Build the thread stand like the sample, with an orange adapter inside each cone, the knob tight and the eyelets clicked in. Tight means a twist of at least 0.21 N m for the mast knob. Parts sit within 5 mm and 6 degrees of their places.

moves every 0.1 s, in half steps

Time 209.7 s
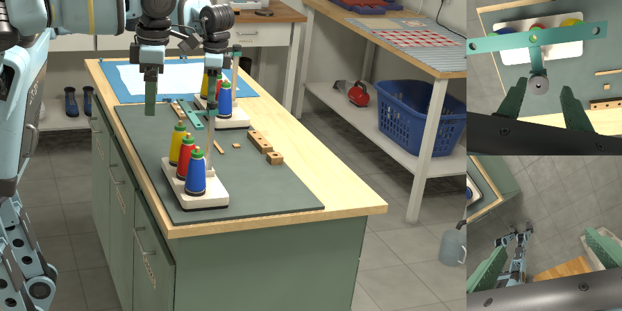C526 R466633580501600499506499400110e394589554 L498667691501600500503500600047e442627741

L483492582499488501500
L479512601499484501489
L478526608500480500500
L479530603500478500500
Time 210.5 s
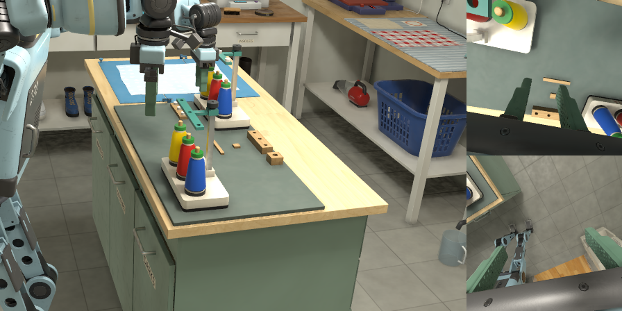C526 R466633581501600499506499400110e395589554 L490677731501600500472500596036e432632782

L481536593500464500500
L482536586499464501500
L482536584501464501500
L482534581501464501500
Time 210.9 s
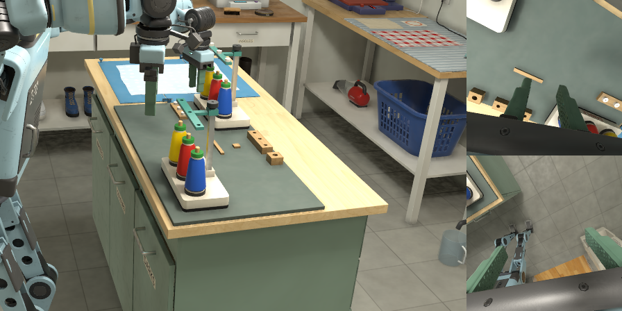C526 R466633581501600499506499400110e395589554 L486685751500600500447500585036e423637795

L483534579500462500500
L485534578500462500500
L483536579500464500500
L483536582500464500500
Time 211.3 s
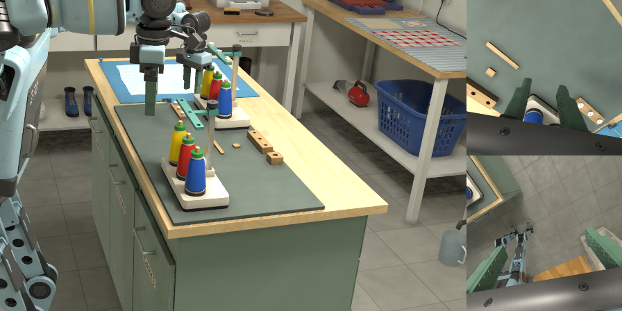C526 R466633581501600499506499400110e395589554 L482693770500600499423501564036e414640804

L481538585500462500500
L481540588500464500500
L481542593501464501500e462508524
L481544596501466501500e465506521
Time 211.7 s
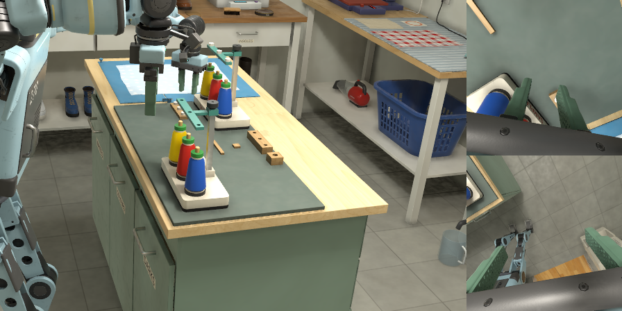C526 R466632581501600499506499400110e395589554 L478702790500600500408500540036e405643810

L481546596500468500500
L479550595500472500500
L479546595501476499500
L479548595501480499500
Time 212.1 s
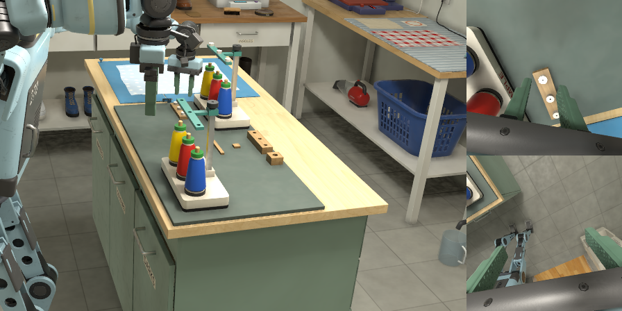C526 R466633581501600499506499400110e395589554 L474713811500600499402500521036e399646814

L481552588500482500500
L485550575500486500500
L490540552501490499500
L495528528501494499500
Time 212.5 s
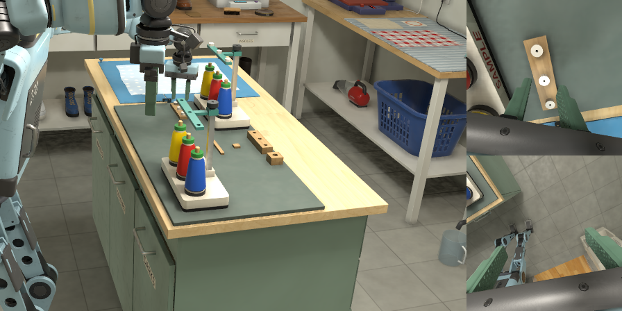C526 R466633581501600499506499400110e395589554 L472723825501600499401501511036e397650814

L499514510
hold
L500500500
hold
L500504500
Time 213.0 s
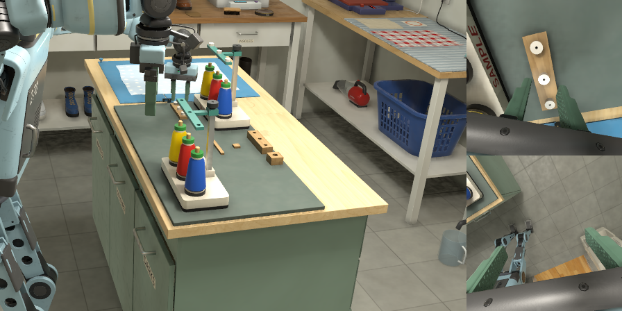C526 R466633581501600499506499400110e395589554 L472724826501600500401501511036e397651814

L501518499
L500534497
L499536499
L499530501500500500464
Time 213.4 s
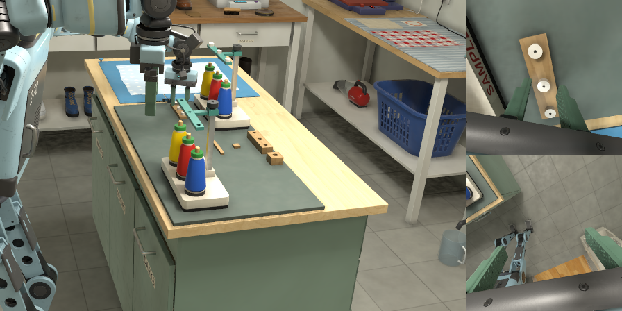C526 R466633581501600499506499400110e395589554 L472730826500600500401501511036e398653813

L500518500
L500508500
hold
L500500500
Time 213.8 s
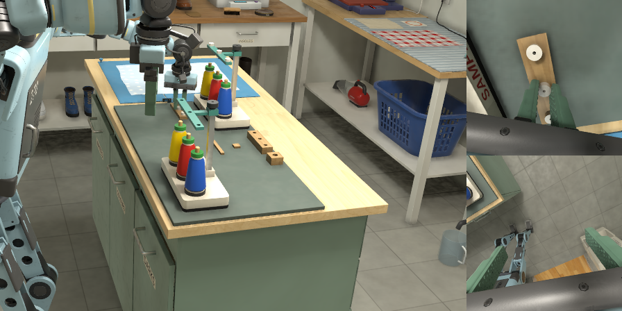C526 R466633581501600499506499400110e395589554 L472732826501600500401501511016e399654813

hold
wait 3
L500484500
L500466494
L503452472500502500500
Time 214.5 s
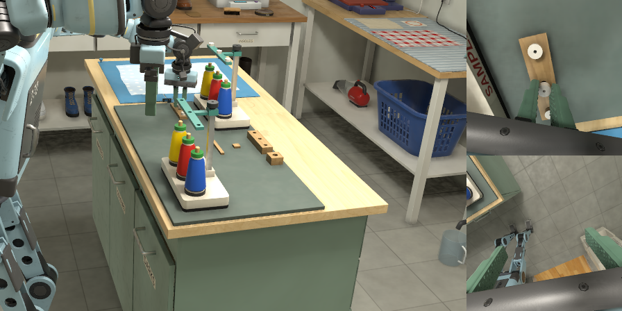C526 R466633581501600499506499400110e395589554 L472728826501600500401501511016e398653813

L504448445500506503500
L505446424500508500500e494474506
L507446411500510500500e497474503
L505446407499512501500
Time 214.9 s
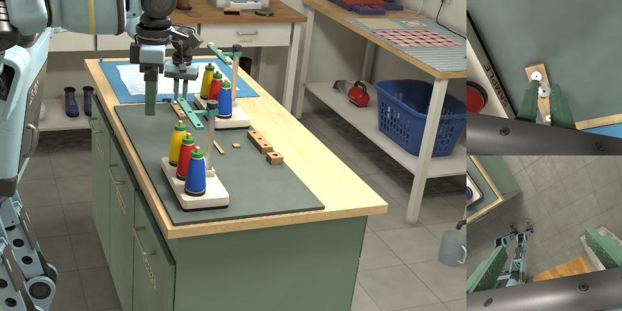C526 R466632581501600499506499400110e394589554 L472717810501600500401501516016e396647815

L505450407499514501500
L507450408500516500500
L507450405500518500500
L507452405499520501500
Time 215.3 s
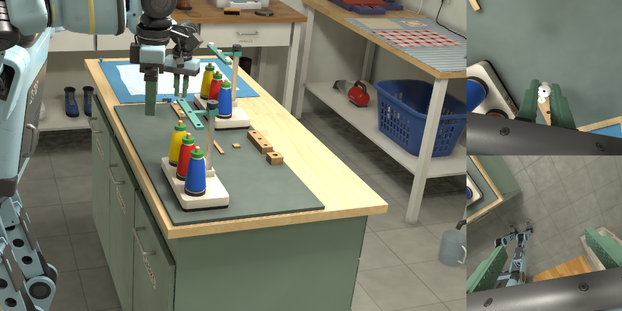C526 R466633581501600499506499400110e395589554 L473706790500600500404500528016e400645813

L507452405499524501500
L507454405499524499500
L505452404499526499500e538478476
L505454404499526501500
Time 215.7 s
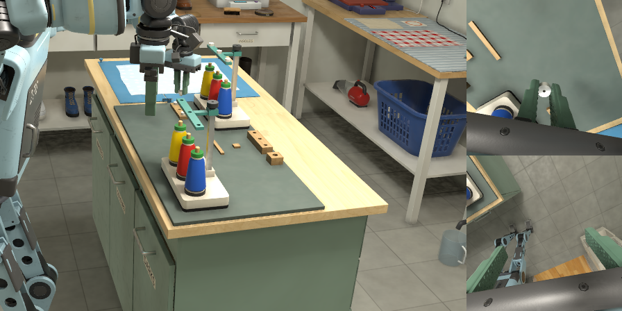C526 R466633581501600499506499400110e395589554 L474695769501600500411501545016e407641809

L507452405499526501500
L507454405499524501500
L507454405500524500500
L505454404500522500500
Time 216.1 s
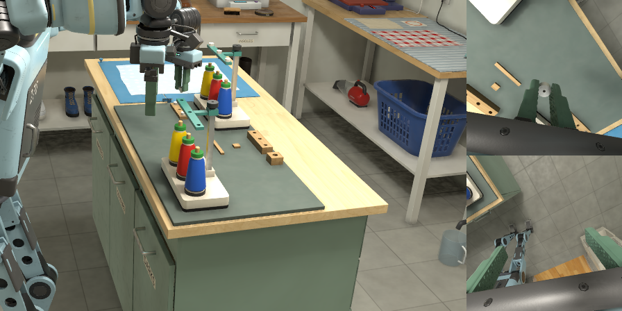C526 R466633581501600499506499400110e395589554 L475685749500600500421500561016e418637800

L505454404500520500500
L505454404500518500500e546470445
L505454404499516499500
L505456404499514499500
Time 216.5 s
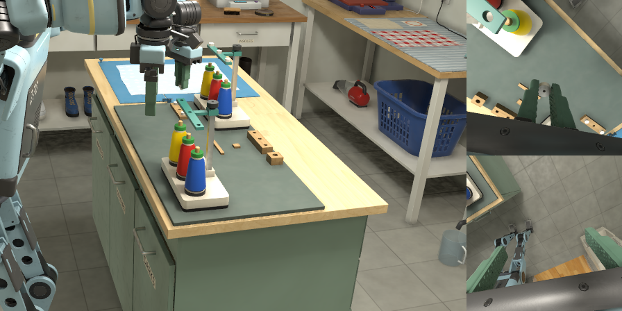C526 R466633581501600499506499400110e395589554 L475675728500600500430500572016e428632787

L505458404500512500500
L507462408500510500500
L505470418500508500500
L503488443500506500500
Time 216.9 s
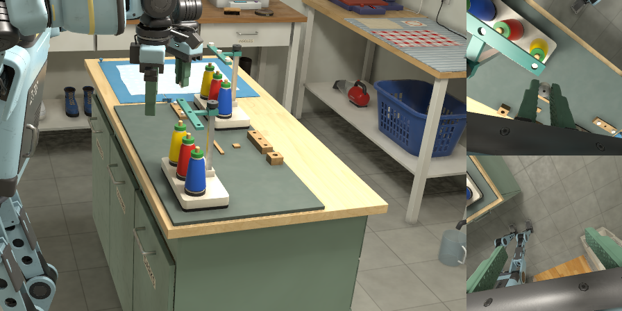C526 R466633581501600499506499400110e395589554 L476667708500600500436500577016e436627772

L501502470
L501506490
L501502499497500500500
L500500500
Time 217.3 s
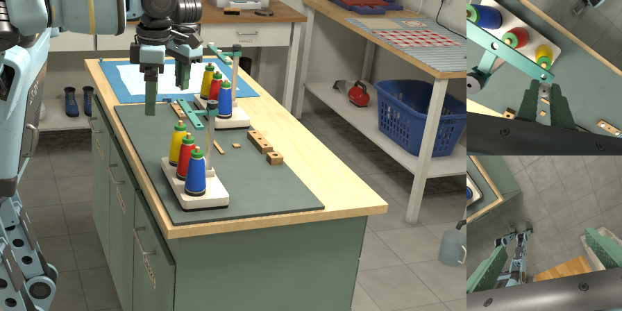C526 R466633581501600499506499400110e395589554 L476667704500600500437500578016e437627769

hold
L500504500
L500518500503500497500
L500534500504498496500
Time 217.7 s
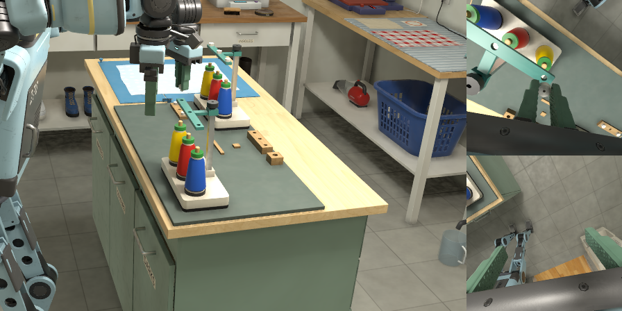C526 R466633581501600499506499400110e395589554 L477669704501600500437501578016e437628769

L501536501503486497500
L501530501500472500500
L500524500499466499500
L499520501499468499500
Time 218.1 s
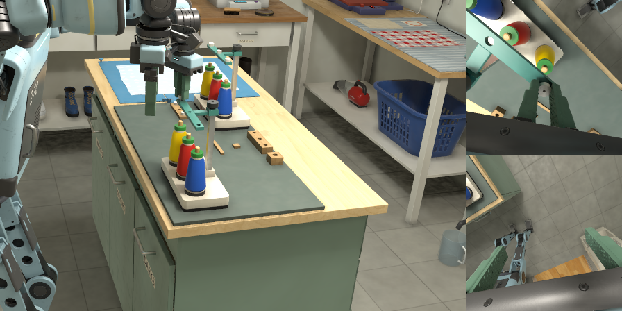C526 R466633581501600499506499400110e395589554 L477676704502600501425501566016e437631770

L500518500500480500500
L500518500
L501526499
L504532499
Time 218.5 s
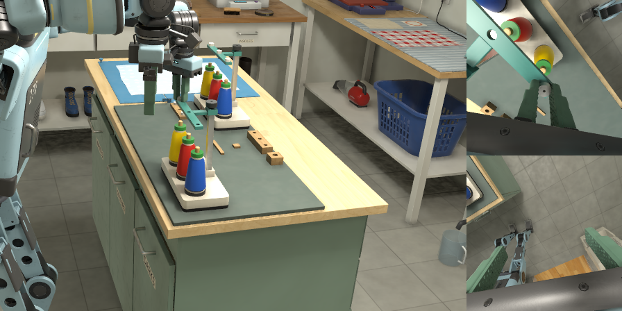C526 R465632581501600499506499400110e395589554 L476677704502600501419501559016e437631770

hold
L506528497
L506516497
L506504497
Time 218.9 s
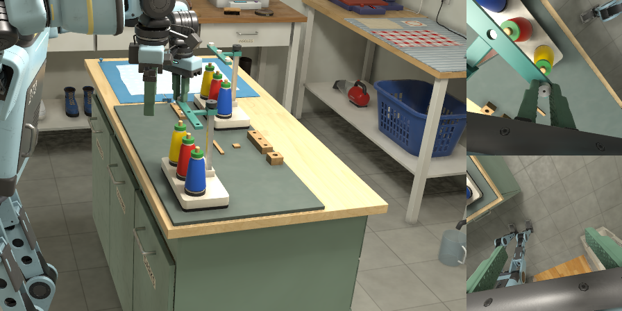C526 R465633581501600499506499400110e395589554 L476677704502600501419501559016e437632770

L506496497
L503490497
hold
hold
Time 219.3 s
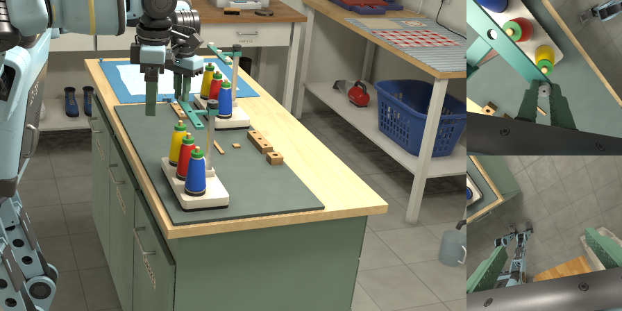C526 R466633581501600499506499400110e395589554 L477676704501600501419500559016e438631770

L500496500
hold
hold
L500502500
L500506500499500499517
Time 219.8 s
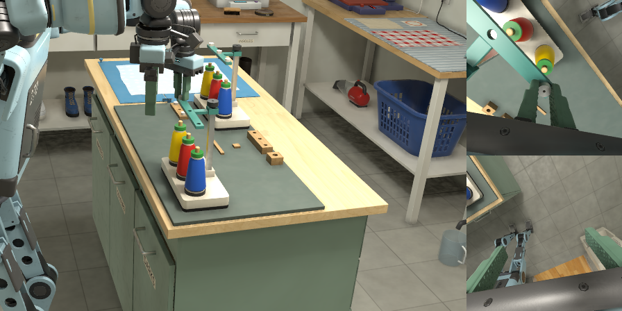C526 R466632581501600499506499400110e394589554 L477676704502600501419501559016e438631769

hold
L500502500
hold
hold
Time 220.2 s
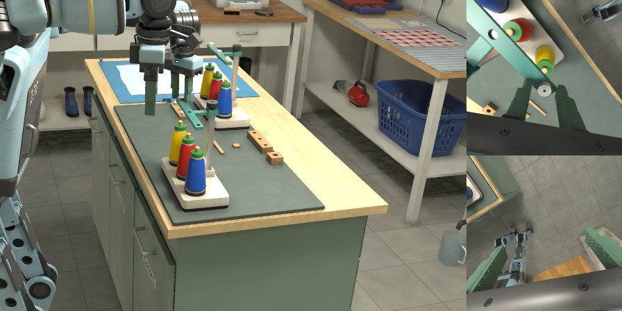C526 R466632581501600499506499400110e394589554 L477676704502600501419501559033e437631770

hold
L500484503e499484499
L499468510
L496468538
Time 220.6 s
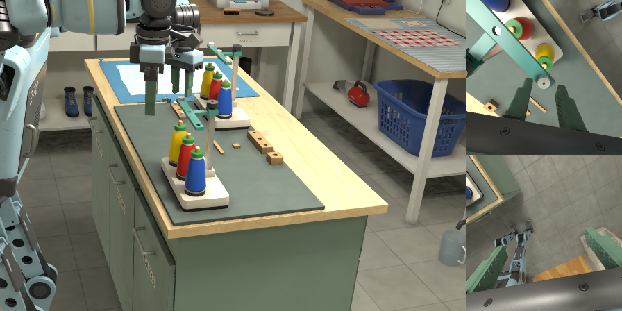C526 R466632581501600499506499400110e394589554 L476672706502600501419502559033e437628770

L493484569
L493504595
L492520605500500503503
L492530608
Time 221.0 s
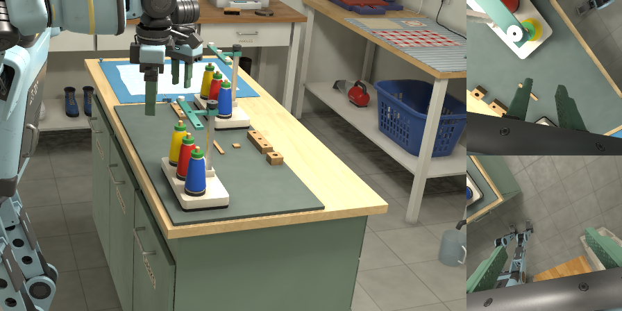C526 R466633581501600499506499400110e395589554 L475674726501600500419501559036e430630785

L491534606
L491540603
L491540603
L492542605e442516555
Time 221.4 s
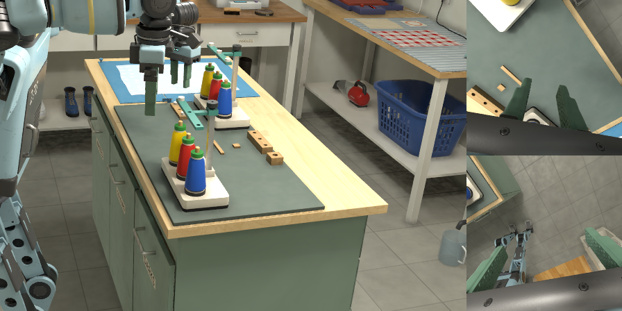C526 R466633581501600499506499400110e394589554 L474681746501600500419501559036e418636799

L491542603
L491544603
L492546602
L492544602
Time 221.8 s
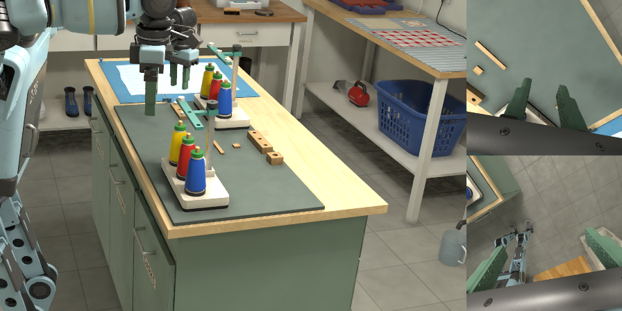C526 R466633581501600499506499400110e395589554 L472692771501600500419501559036e406639809

L491544600
L489546602499500501500
L492546602
L492546602
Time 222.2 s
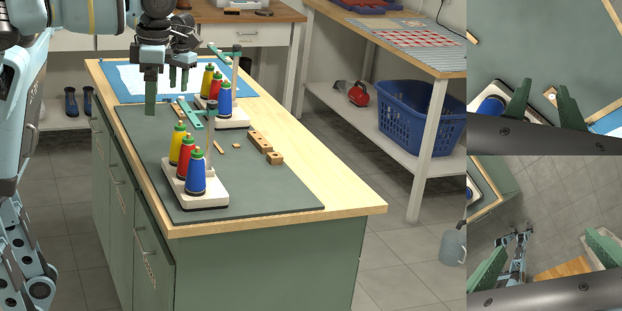C526 R466633581501600499506499400110e394589554 L471701793501600499419501559036e397643815

L491546600
L491546600e483504509
L491546600501500501500
L492546599
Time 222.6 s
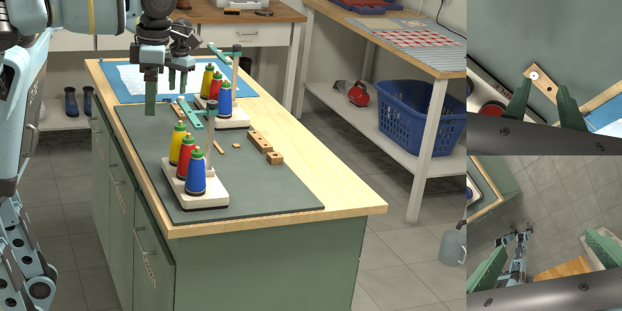C526 R466633581501600499506499400110e395589554 L469712815500600499419500559036e393645817

L492548599
L492546593
L493544583
L495534559
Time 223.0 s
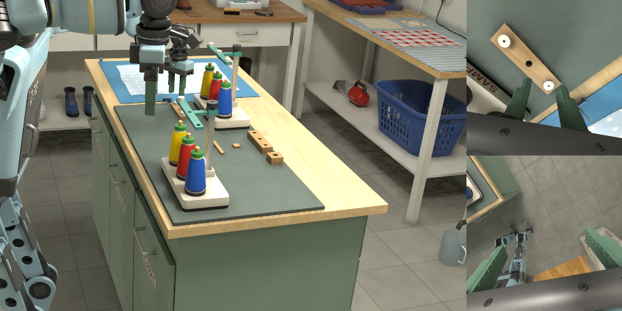C526 R466632581501600499506499400110e394589554 L468720833500600499419500559036e395649815

L497524534
L499512516
hold
hold
hold
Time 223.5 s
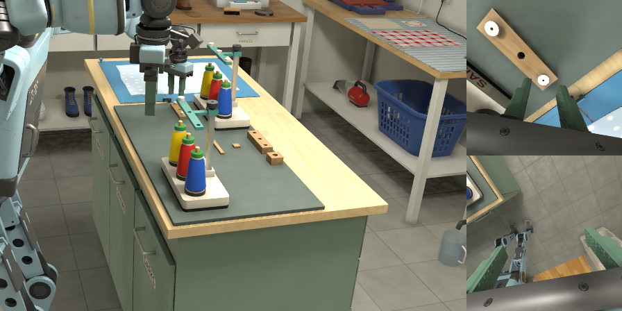C526 R466633581501600499506499400110e395589554 L467724838500600500419500559036e396650815

L501518499
L503536500
L500540500
L500530500500500500464
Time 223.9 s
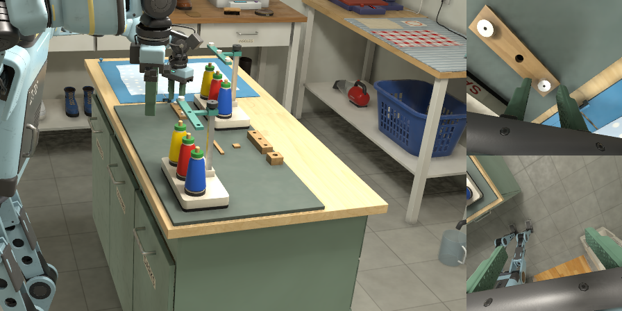C526 R466633581501600499506499400110e395589554 L468730838500600500419500559036e398653813

L500516500
L501506499
L500502500
L500502500
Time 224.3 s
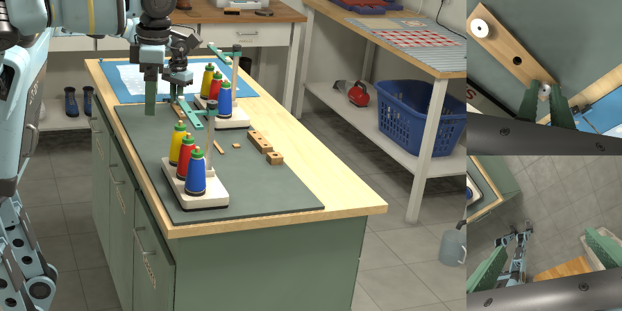C526 R466632581501600499506499400110e395589554 L468732838500600500419500559016e398654813

hold
hold
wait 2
L500482500
L501460493
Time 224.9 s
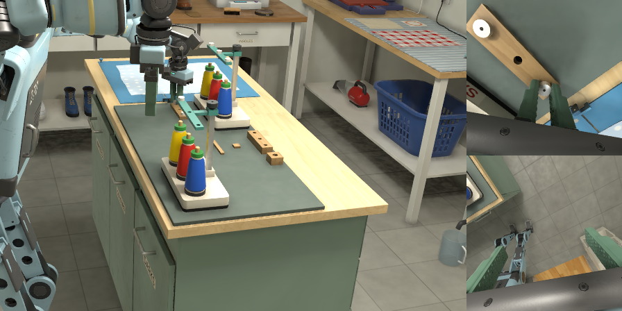C526 R466633581501600499506499400110e395589554 L468729838500600500419500559016e398653813

L505440469
L507434442500502500500
L511436421
L514444409500502500500
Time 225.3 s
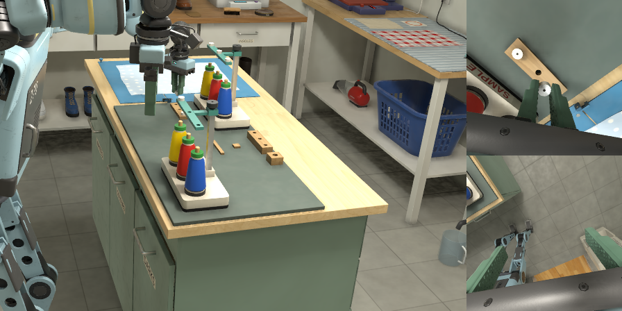C526 R466633581501600499506499400110e395589554 L469715824501600500420500560016e394648816

L515450402e503478500
L516452401499502501500
L515454400499504501500
L514458398499504501500
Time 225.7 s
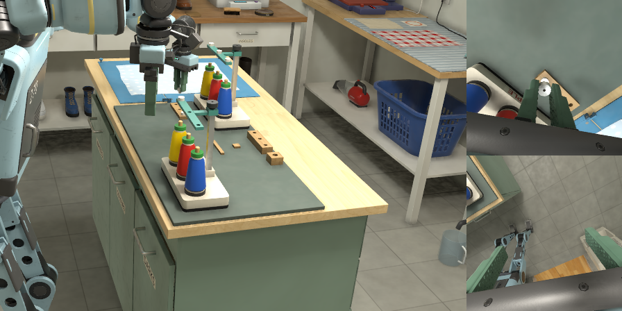C526 R466633581501600499506499400110e395589554 L472705802500600500421500562016e396644815

L516458398499504499500
L516460398499506499500
L515462397500506500500
L515462397500506500500e545482474
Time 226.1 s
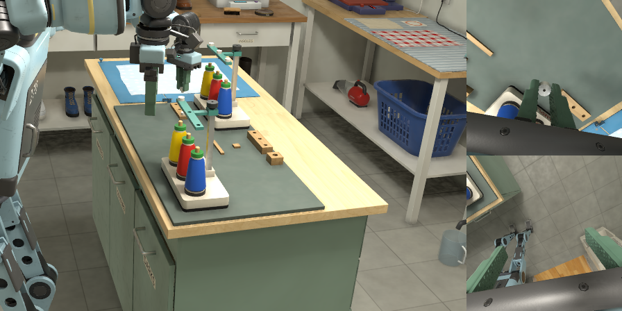C526 R466633581501600499506499400110e395589554 L475696780501600500424500565016e403642811

L516460395500506500500
L515462397500506500500
L515464397500506500500
L515464397500506500500
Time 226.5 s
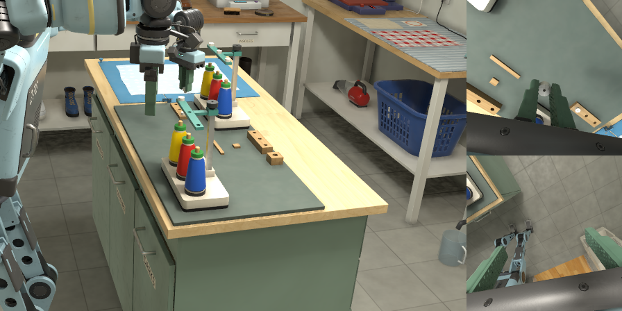C526 R466632581501600499506499400110e395589554 L478688757501600501427500568016e414639804

L515464397499506499500
L515464397499506499500
L516464395500506500500e553476437
L516466395500506500500e552474430
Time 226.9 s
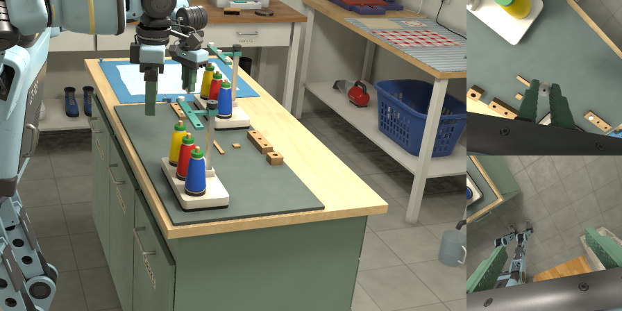C526 R466633581501600499506499400110e395589554 L481680735501600501430500571016e426635791

L516466395500506500500e549478428
L515466397499506499500e545480423
L514468395499506499500e541480419
L515464394499506499500
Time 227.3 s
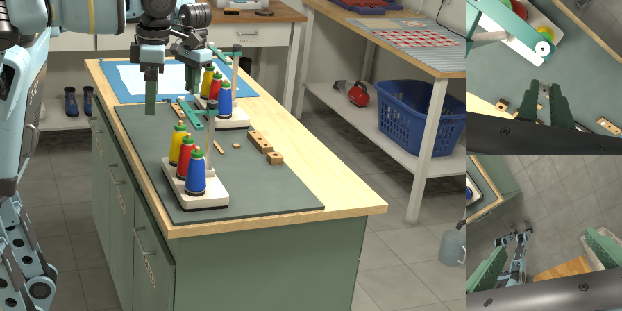C526 R466632581501600499506499400110e394589554 L484673712502600500433501574016e435630774

L514472395500504500500
L514472395500504500500
L515470394500504500500
L515472394500504500500
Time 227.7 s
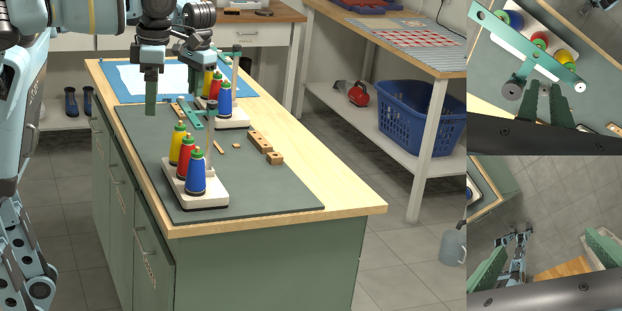C526 R466633581501600499506499400110e395589554 L487667689501600501435500576016e441626753

L515478394500504497500
L515482394
L514492401499502499500
L514502412
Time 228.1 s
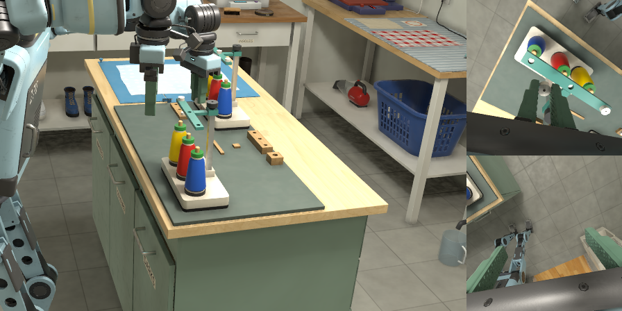C526 R466633581501600499506499400110e395589554 L489664667501600500437500578016e441623728

L510514445
L504522476
L503516494
L500506500500502500500
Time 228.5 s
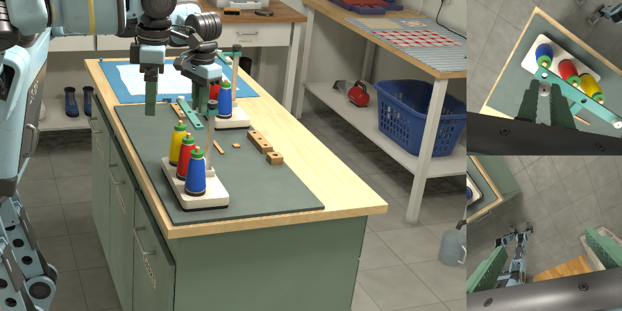C526 R466633581501600499506499400110e395589554 L490667661502600500437501578016e439625718

hold
hold
L500518500
L500534500500496500500
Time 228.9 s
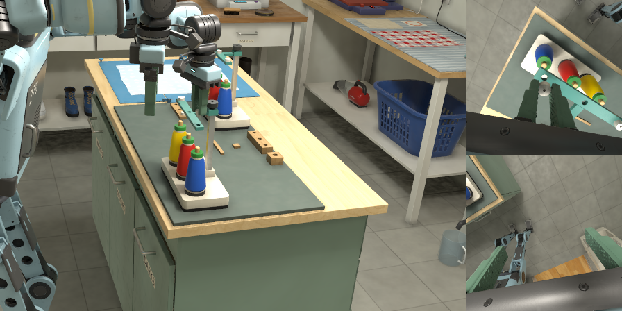C526 R466633581501600499506499400110e394589554 L490669661502600500437501578016e439626718

L500538500499484499500
L500530500499472499500
L500524500500468500500
L500518500500468500500
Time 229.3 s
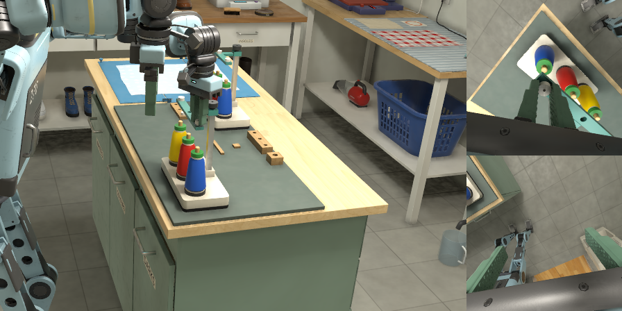C526 R466633581501600499506499400110e395589554 L490675661502600500425502566016e440629720

L500516500500480500500
L500518500
L501526501
L501530504
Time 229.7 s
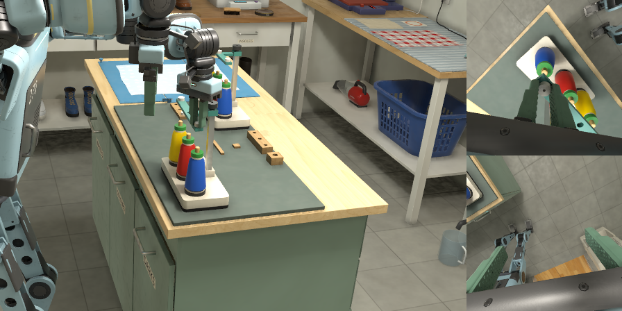C526 R465633580501600499506499400110e394589554 L490677660503600500419502559017e440630720

L503530506
L503526506
L503514506
L501502507
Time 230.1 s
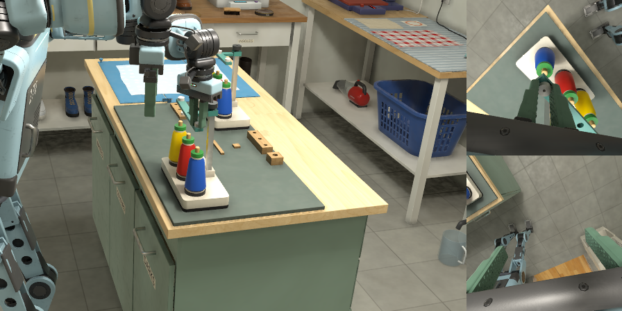C526 R466633580501600499506499400110e395589554 L490677660502600500419502559016e440630719

L501492507
L500488506
L499488501
hold
